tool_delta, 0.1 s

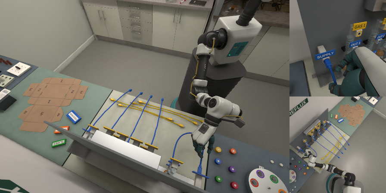R 247 633 124, 18 82 -54, -90 -8 -43, 15, tips 15 26 124, 15 68 125, 7 43 74, -10 40 66, -22 39 59. Base. Camera 1679, -3 82 57, 100 4 0

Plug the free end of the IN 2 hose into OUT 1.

R494488499513496472501i499500500m500500500r500500500l500500500 B500500500
